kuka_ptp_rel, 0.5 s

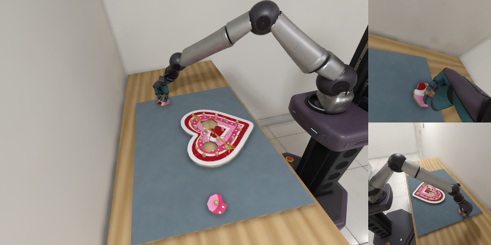R joints 24 52 -4 64 -10 28 21, 685 -327 33, 0 0 -100, 77 -64 0, 4, tips 15 33 124, 16 59 126, 6 43 74, -10 40 66, -21 39 60. Torso joints 565. Base. Camera 673 514 561, -7 -76 -64, -98 18 -11

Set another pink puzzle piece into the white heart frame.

PTP_REL {A1 4.25, A2 -8.06, A3 7.31, A4 8.07, A5 0.50, A6 -1.76, A7 -10.63}
GRIP(0.0)
SET_thumb({thumb_x 0.9, thumb_y 9.6, thumb_z -1.8})
SET_index({index_x 0.9, index_y -4.8, index_z -2.4})
SET_middle({middle_x 0.1, middle_y 0.1, middle_z -4.0})
SET_ring({ring_x 0.0, ring_y 0.1, ring_z -3.0})
SET_little({little_x 0.8, little_y 0.4, little_z -3.4})
